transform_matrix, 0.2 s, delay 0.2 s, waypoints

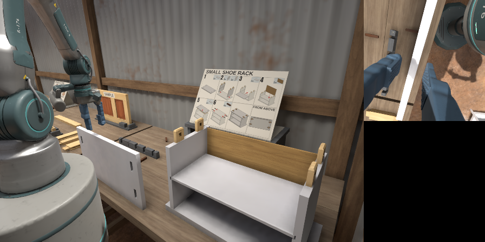R 350 98 1067, 0 -1 -100, -93 36 0, 40. Base. Camera -284 -555 1361, 88 34 -33, 34 -94 -5
matrix: -0.362 -0.932 0.001 0.350 -0.932 0.362 -0.008 0.098 0.007 -0.004 -1.000 1.067; gripper: 0.040
base: 0.000 0.000 0.000

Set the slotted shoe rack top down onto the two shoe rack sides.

matrix: -0.365 -0.931 0.000 0.350 -0.931 0.365 -0.001 0.098 0.001 -0.001 -1.000 1.054
